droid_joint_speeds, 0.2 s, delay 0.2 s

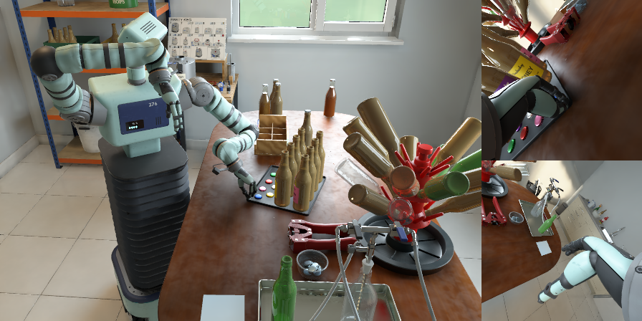R joints 141 47 -88 100 -114 99 -127, 468 6 425, 0 0 -100, 100 0 0, 81, tips 13 -10 103, 18 89 104, 3 90 105. L joints 11 47 -25 135 51 -128 127, 384 296 18, 0 0 -100, -78 -63 0, 0, tips 12 -42 101, 17 -48 106, 1 -48 107. Torso joints 194. Base. Camera 1519 -311 899, -78 40 -49, 46 89 0

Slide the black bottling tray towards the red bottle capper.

[0.00, 0.01, 0.00, 0.01, 0.00, 0.00, 0.00, 0.00, 0.000, 0.000, 0.000, 0.000, 0.000, 0.000, 0.000, 0.000, 0.000, -0.01, 0.00, 0.01, 0.02, 0.00, -0.01, 0.01, 1.00, -0.001, 0.011, 0.000, -0.004, -0.016, 0.001, -0.005, -0.014, 0.000, 0.000, 0.000, 0.000, 0.00]
